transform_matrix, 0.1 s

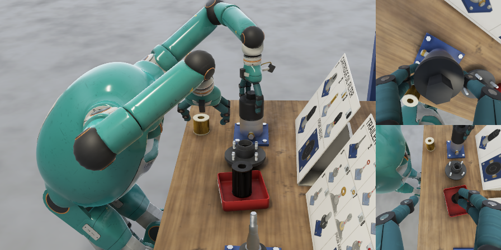R 375 -195 258, -10 54 -83, 98 18 0, 79, tips 0 -49 146, 12 47 147, -12 47 147. L 438 190 124, 0 0 -100, 55 -83 0, 76, tips 0 49 146, 12 -44 147, -12 -45 147. Base. Camera 684 -1380 870, -26 85 -46, 96 27 -5
right matrix: -0.145 0.984 -0.099 0.375 0.822 0.176 0.541 -0.195 0.550 -0.003 -0.835 0.258; gripper: 0.079; thumb: 0.000 -0.049 0.146; index: 0.012 0.047 0.147; middle: -0.012 0.047 0.147
left matrix: 0.832 0.555 -0.001 0.438 0.555 -0.832 0.001 0.190 0.000 -0.001 -1.000 0.124; gripper: 0.076; thumb: 0.000 0.049 0.146; index: 0.012 -0.044 0.147; middle: -0.012 -0.045 0.147
base: 0.000 0.000 0.000

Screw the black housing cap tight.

right matrix: -0.145 0.984 -0.099 0.374 0.822 0.176 0.542 -0.196 0.551 -0.003 -0.835 0.258; thumb: 0.000 -0.049 0.145
left matrix: 0.997 0.073 0.000 0.437 0.073 -0.997 0.001 0.189 0.000 -0.001 -1.000 0.124; gripper: 0.061; thumb: 0.000 0.030 0.144; index: 0.012 -0.028 0.146; middle: -0.012 -0.029 0.145
